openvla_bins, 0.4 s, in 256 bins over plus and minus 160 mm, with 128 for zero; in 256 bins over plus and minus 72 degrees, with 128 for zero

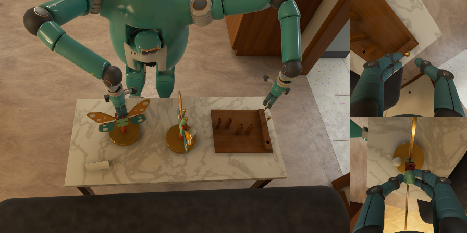R -233 -23 1152, -6 51 86, 42 79 -44, 16, tips 0 -17 145, 12 16 146, -12 16 146. L 448 -71 1281, -6 50 86, 67 -62 41, 26, tips 0 22 145, 12 -21 146, -12 -21 147. Base. Camera 1193, 6 -50 -86

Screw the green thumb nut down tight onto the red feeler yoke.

130 128 128 123 171 200 2 128 128 128 128 128 128 128 128 128 128 128 128 128 128 128 52 128 128 128 128 128 128 128 128 128 128 128 128
